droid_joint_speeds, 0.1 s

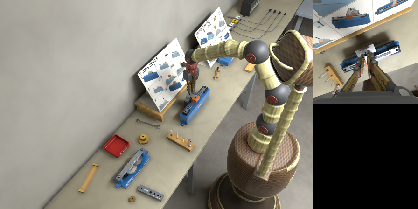R joints 12 2 27 96 0 54 -166, 542 -105 160, 1 -1 -100, -43 -90 0, 7. Torso joints 166. Base. Camera 13 1050 1472, 38 -54 -75, -86 -51 -7

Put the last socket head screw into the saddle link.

[0.00, 0.02, 0.02, 0.01, 0.00, -0.05, 0.00, 1.00, 0.000, 0.000, 0.000, 0.00]
